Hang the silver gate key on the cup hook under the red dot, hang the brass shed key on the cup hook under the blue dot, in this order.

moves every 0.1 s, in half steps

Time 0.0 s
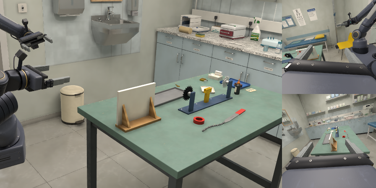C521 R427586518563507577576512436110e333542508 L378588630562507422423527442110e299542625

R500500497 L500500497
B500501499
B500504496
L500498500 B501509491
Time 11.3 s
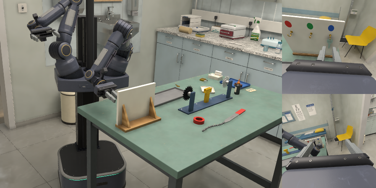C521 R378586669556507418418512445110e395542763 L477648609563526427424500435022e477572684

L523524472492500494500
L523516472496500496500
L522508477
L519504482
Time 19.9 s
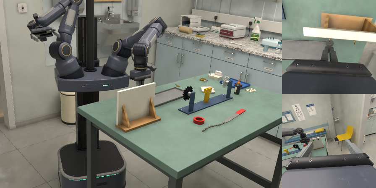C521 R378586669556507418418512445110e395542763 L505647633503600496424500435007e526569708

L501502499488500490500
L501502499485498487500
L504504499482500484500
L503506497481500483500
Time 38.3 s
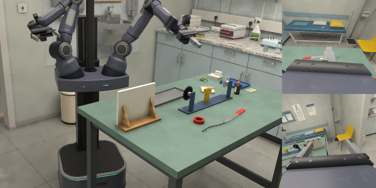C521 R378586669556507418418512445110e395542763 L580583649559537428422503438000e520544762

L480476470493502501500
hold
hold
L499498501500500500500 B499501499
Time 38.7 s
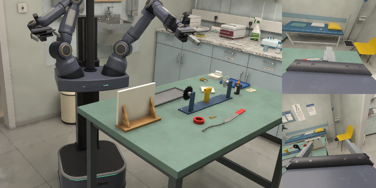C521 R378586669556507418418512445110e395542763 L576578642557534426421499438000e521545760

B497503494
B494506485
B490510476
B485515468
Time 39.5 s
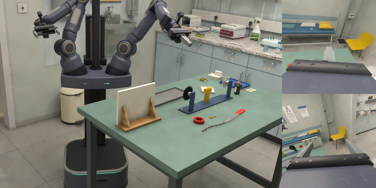C521 R371586692541507409409512460110e404542781 L562578631543535417412499453000e529545756

B471531432
B468535425
B466536422
B465538418
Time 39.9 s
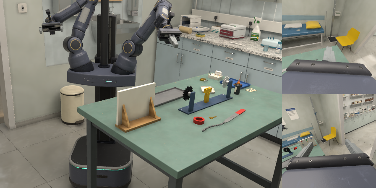C521 R369586717524507403403512477110e420542801 L545578622528535410405499470000e537545751

B465539417
B465539416
B463540413
B464539416
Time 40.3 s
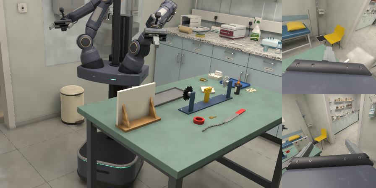C521 R374586754496507400401512504110e443542819 L518578614502535406400499497000e544545742

B465539417
B465538418
B467535423
B469533427
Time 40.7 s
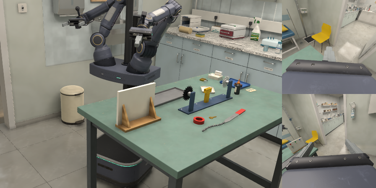C521 R385586780476507403404512525110e469542831 L497578614483535408402499518000e549545732

B471531432
B474528439
B476525446
B480521454
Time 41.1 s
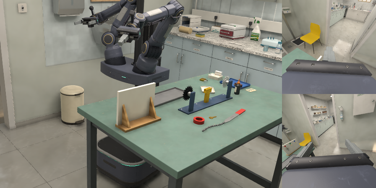C521 R401586804456507411411512545110e491542835 L475578618463535414408499539000e551545723

B483517461
B486514467
B490510478
B494506486
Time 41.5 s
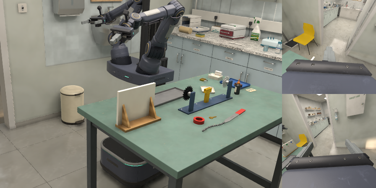C521 R410586814447507415416512553110e502542836 L466578621455535418412499547000e551545719

hold
hold
hold
hold
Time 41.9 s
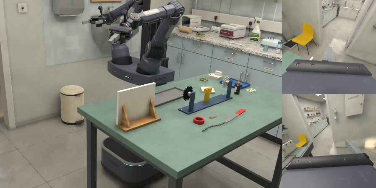C521 R410586815447507416417512554110e503542836 L464578622454535418412499548000e551545719

hold
L531508501501502499522
L561518500503504497500
L578524501503504497500
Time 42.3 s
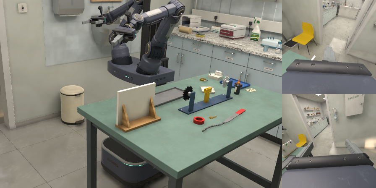C521 R411586814447507416417512554110e503542836 L471580621454536419413499549000e552543723

L574524502504504499500
L569524500504504499500
L562522499503504497500
L561522497503504497500
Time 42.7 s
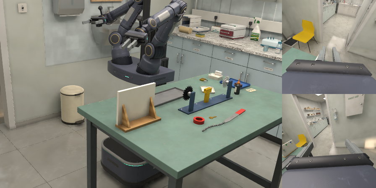C521 R411586815447507416417512554110e503542836 L485585621452539421415499552022e557542729

L561520500503504497500
L572524500506504497500
L589530501506504497500
L605536500504506496500e609582499
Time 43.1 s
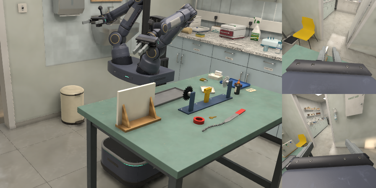C521 R411586814447507416417512554110e503542836 L500591621450542424416499554022e574552727

L606538501506508494500
L600538501507508496500
L599542503507508496500
L599542503506506494500
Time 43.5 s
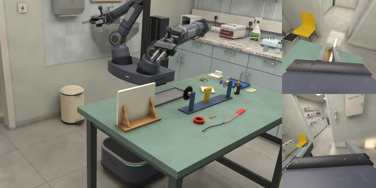C521 R411586814447507416417512554110e503542836 L522599620448547429419499559022e595572728

L598542504506506494500
L598542504506508494500e541572514
L599546505507508493500
L597546507507508493500
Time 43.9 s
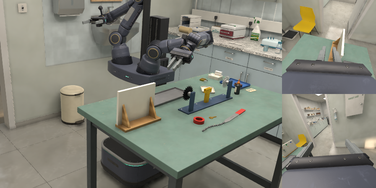C521 R411586814447507416417512554110e503542836 L543609621446552434422499563022e604588732

L597548507507508493500
L593548505509510495500
L593552508507510493500
L595554510509510492500
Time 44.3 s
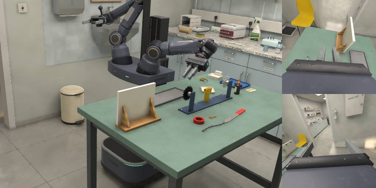C521 R411586815447507416417512554110e503542836 L564619622444558441427499568022e608600733

L593556511509510492500
L589558512509510492500
L589562515507510490500
L584564516509512489500
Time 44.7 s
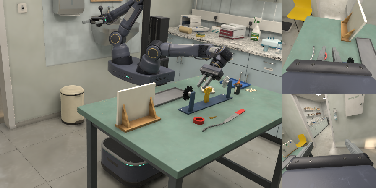C521 R411586815447507416417512554110e503542836 L584632624443564449432499574022e608607731

L580568518510512488500
L577576520510514488500
L572580523509514486500
L559580524510514485500
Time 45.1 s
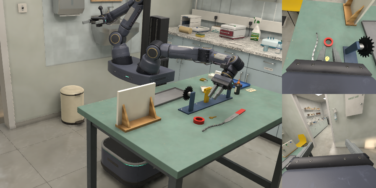C521 R411586815447507416417512554110e503542836 L599646628444571458439499579022e606613726

L545578527510514485500
L528560521507512487500
L517544517506508492500
L507524510503506494500
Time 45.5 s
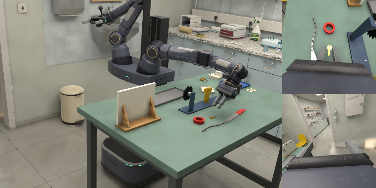C521 R411586815447507416417512554110e503542836 L608661633447579468447500585022e605616722

L503514506
L500506503
hold
hold
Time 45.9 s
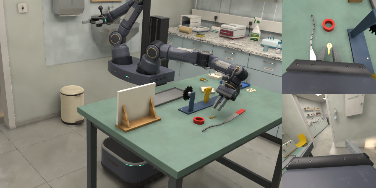C521 R411586815447507416417512554110e503542836 L608664633448579469449500586022e605617722

hold
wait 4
L490512498501502499500
L483526497
L483534497
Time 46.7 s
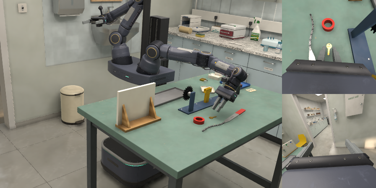C521 R411586815447507416417512554110e503542836 L607665633448580470449500586022e605618722

L487532498499500499500
L492528500
L494524500
L497520500
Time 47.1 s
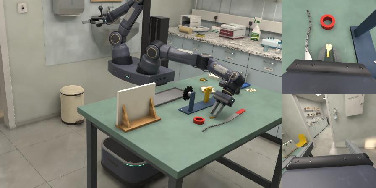C521 R411586815447507416417512554110e503542836 L605673632448580469449500586022e605622722

L500512500
L499504501
hold
hold
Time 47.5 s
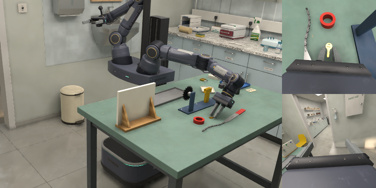C521 R411586815447507416417512554110e503542836 L605674632449580469449501586022e605623722

hold
L499500501500500500478
hold
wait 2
L499500499
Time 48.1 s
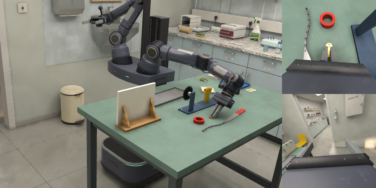C521 R411586815447507416417512554110e503542836 L605674633448580469449500586007e605623722

hold
hold
hold
L497492500
L497482500
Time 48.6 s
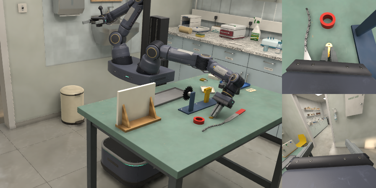C521 R411586815447507416417512554110e503542836 L605674632448580469449500586007e604623722

L499464501
L496452498501500499500
L474452481510492499500
L450458459518484496500
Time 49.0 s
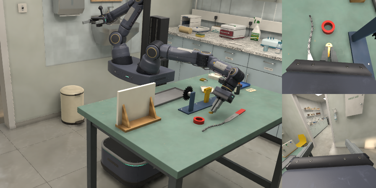C521 R411586815447507416417512554110e503542836 L602665630450582471446497584007e604618721

L432458446523480495500
L425454444523476492500
L422452447521474491500
L421450451519472491500
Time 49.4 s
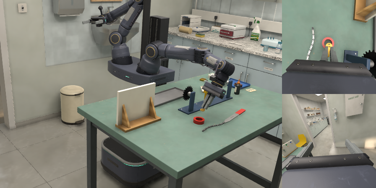C521 R411586815447507416417512554110e503542836 L587656618460589477432487572007e597609710

L421448454517470489500
L419448458514468489500
L415446462513466488500
L417448468510466488500
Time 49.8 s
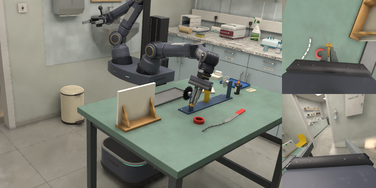C521 R411586814447507416417512554110e503542836 L572647611471593479418487555007e588599701

L417446474507466487500
L416446478505466487500
L417446485503466486500
L415446489500466486500
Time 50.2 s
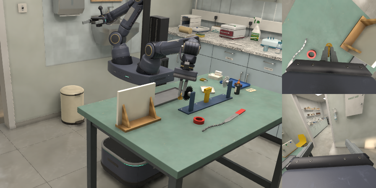C521 R411586814447507416417512554110e503542836 L552635605487597477405495530007e577589695

L414446494496466487500
L414448496495466489500
L408448502492464488500
L408452508490466490500
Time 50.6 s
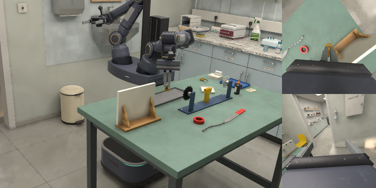C521 R411586814447507416417512554110e503542836 L533624605502596471400504505007e566580692

L404454512486466491500
L405458513485468493500
L401464517483468497500
L400472520482470498500
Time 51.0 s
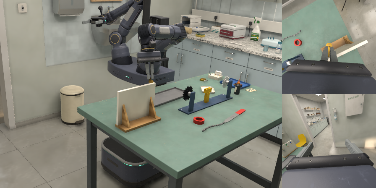C521 R411586814447507416417512554110e503542836 L513617608514592463402507482007e554573691

L400484523482470498500
L396494524482470498500
L400512523479470498500
L408526519479470498500
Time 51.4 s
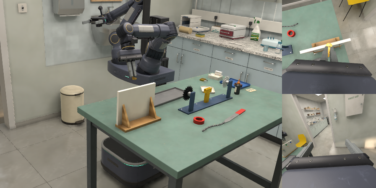C521 R411586814447507416417512554110e503542836 L495616611523587455407505463007e541572688

L419544511479470495500
L432556501478472491500e421542473
L451562489478474488500
L468558481479478490500
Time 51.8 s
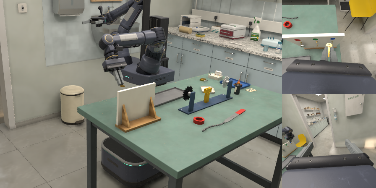C521 R410586814447507416417512554110e503542836 L480629611539576448418503442007e525579683

L481550477480482491500
L489538480485488493500
L499528487490494496500
L504522493
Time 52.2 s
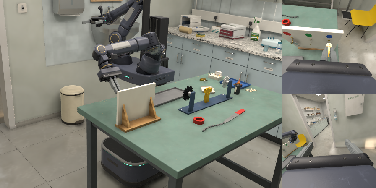C521 R410586814447507416417512554110e503542836 L478637607547569444423500436007e516586681

L506514497
L503508500
L501504501
L501502501
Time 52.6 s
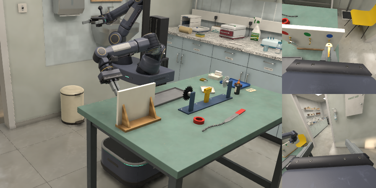C521 R411586814447507416417512554110e503542836 L478639606546569444423500436007e516588681

hold
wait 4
L501498504
hold
hold
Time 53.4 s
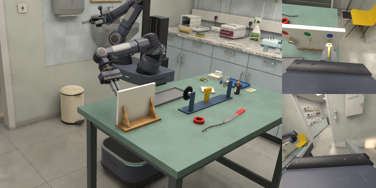C521 R411586814447507416417512554110e503542836 L478640606546569444423500436007e516588681

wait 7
L500502503503502500500
hold
L501504501500500500500
L500504503
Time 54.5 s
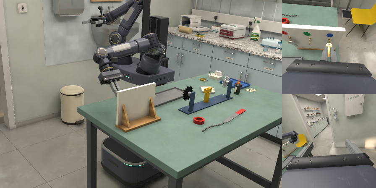C521 R411586814447507416417512554110e503542836 L478640606546570445422501437007e516588681

L501504504
L500502503
L501502501
L501502501
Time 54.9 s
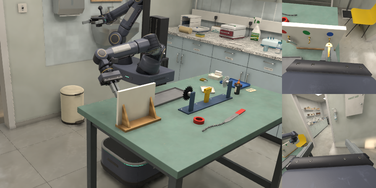C521 R411586814447507416417512554110e503542836 L478642607546569445423501437007e516588681

L501502501
L501500501497500497500
L501500501492500494500
L501500501489500491500
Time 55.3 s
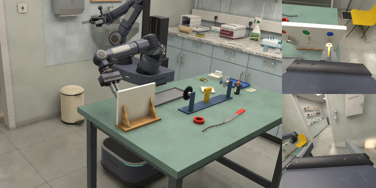C521 R411586814447507416417512554110e503542836 L479642606547568444423501437007e516589680

L501500501486500488500
L501500501483500485500
L503502500481500483500
L503504500481500483500
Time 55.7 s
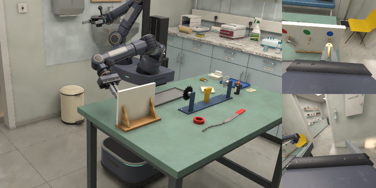C521 R410586814447507416417512554110e503542836 L479643606554555436423501437007e513590681

L503504500479500481500
L503504500478500480500
L501504501478500482500
L501502501478500482500
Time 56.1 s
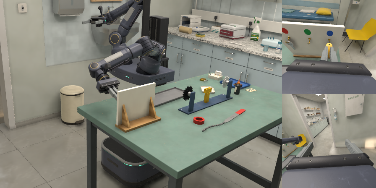C521 R410586814447507416417512554110e503542836 L479644606560536429423502436007e508593681

L503504500479500481500
L503504500478500480500
L503504500479500481500
L503504500482500484500
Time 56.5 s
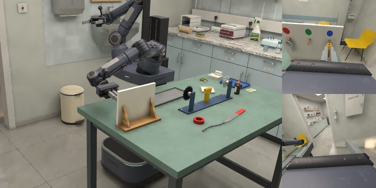C521 R410586814447507416417512554110e503542836 L479645605563519425423502436007e503598681

L501502501485500487500
L501502501488500490500
L501502501490500493500
hold
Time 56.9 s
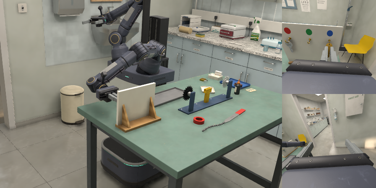C521 R410586814447507416417512554110e503542836 L480647605564504424423503436007e500602681

hold
hold
L501498501500500500515
hold
hold
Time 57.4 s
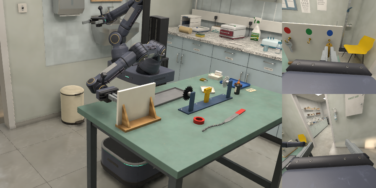C521 R410586814447507416417512554110e503542836 L480647605564504423423503436007e500602681

hold
hold
hold
L497496506
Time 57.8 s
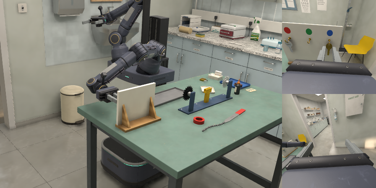C521 R410586814447507416417512554110e503542836 L480647605564504423423503436022e500602681

L491496514
L482496525
L474492533
L469482537504500504500
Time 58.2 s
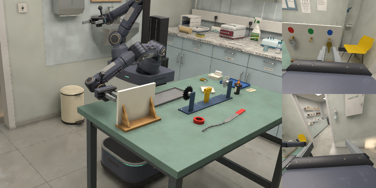C521 R411586814447507416417512554110e503542836 L477646608564504423423503436022e498602682

L474472533511500512500
L478464529517498517500
L477460528521498522500
L475462529522500520500
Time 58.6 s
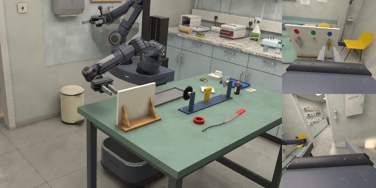C521 R411586814447507416417512554110e503542836 L471640615563519425424501436022e499594683

L478464529521500519500
L481470524515500516500
L487476518512500513500
L493486513508500509500
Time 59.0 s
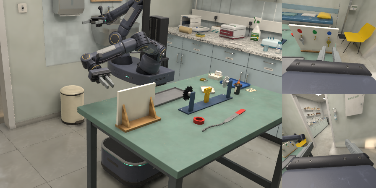C521 R410586814447507416417512554110e503542836 L467634620560535428423500436022e502587685

hold
hold
hold
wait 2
L503498500
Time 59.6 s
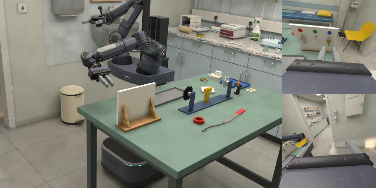C521 R410586814447507416417512554110e503542836 L466633621559538429423500436022e502586685

hold
hold
hold
hold
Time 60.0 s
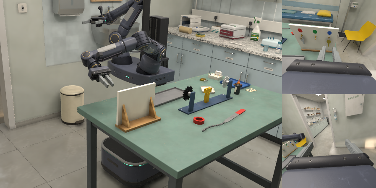C521 R410586814447507416417512554110e503542836 L466633621559537429423500436022e502586685

hold
hold
hold
hold
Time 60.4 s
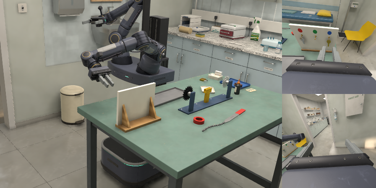C521 R410586814447507416417512554110e503542836 L466633621559537429423500436022e502586685

done
